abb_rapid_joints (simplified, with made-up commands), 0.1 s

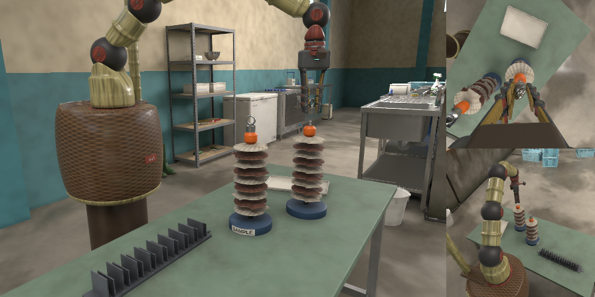R joints -15 44 5 72 1 59 -106, 739 189 371, 0 1 -100, 86 51 0, 26. Torso joints 373. Base. Camera 986 -879 490, -46 85 -24, 88 47 -2
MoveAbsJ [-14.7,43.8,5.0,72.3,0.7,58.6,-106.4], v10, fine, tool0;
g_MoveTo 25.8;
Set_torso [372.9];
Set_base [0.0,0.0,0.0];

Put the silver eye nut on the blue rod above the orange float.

MoveAbsJ [-14.7,43.9,5.5,73.0,0.6,57.2,-124.9], v80, fine, tool0;
g_MoveTo 15.6;
Set_torso [371.7];
